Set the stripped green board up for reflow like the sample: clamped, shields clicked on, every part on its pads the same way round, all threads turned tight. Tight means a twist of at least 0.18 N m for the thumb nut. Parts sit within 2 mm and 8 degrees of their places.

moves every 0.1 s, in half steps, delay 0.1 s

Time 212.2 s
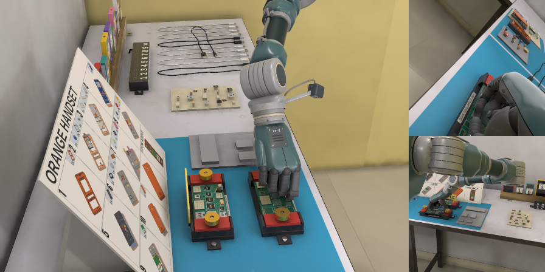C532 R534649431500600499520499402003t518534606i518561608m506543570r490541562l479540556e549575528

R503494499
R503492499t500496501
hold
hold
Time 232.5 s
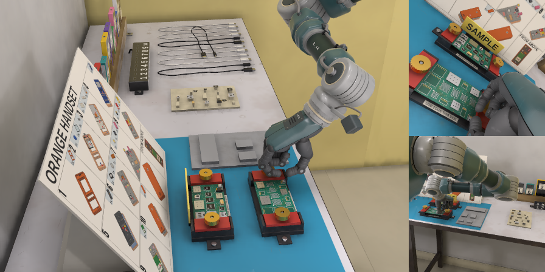C532 R535646439499600500400499495000t518536606i518559608m506544574r490540566l478539559e555590523

hold
R501504496508498501500e490494487
R501508496514498501500
R502510494519498501500
R504510495519498501500
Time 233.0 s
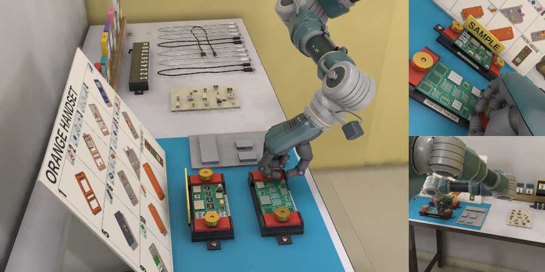C532 R535647439499600506400499494000t518536606i518559608m506544574r490540566l478539559e553589521

R503512497515498500500
R503514499511498500500
hold
hold
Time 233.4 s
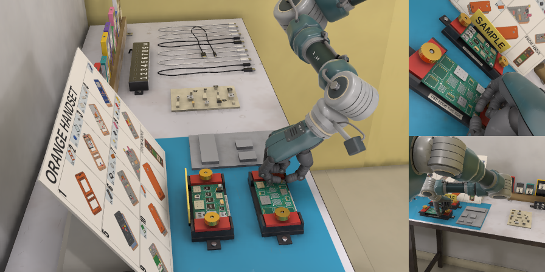C532 R535649439498599515400499492000t518536606i518559608m506544574r490540566l478539559e552590516

R499504497
R496506499
hold
hold
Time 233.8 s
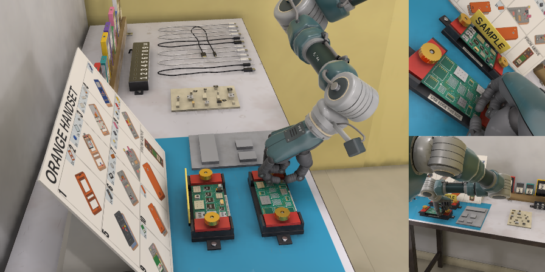C532 R535649439498599515400499492000t518536606i518559608m507543573r490540566l478539559e552590515

Rm499501502
hold
hold
hold
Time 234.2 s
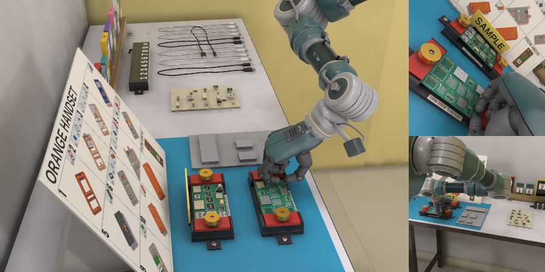C532 R535649439497599515400499492000t518536606i518559608m506543573r490540566l478539559e552590515

R503498499499500497500m500501503
R503490499496500499500
R502484501488500497500
R504484501483500500500i500499500m500500499
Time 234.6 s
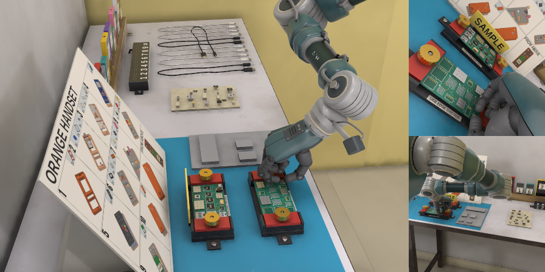C532 R535648439498599514400499492000t518536606i518559608m506544576r490540566l478539559e552590516

R504486501481500499500
R502488501481500499500e510490534
hold
hold
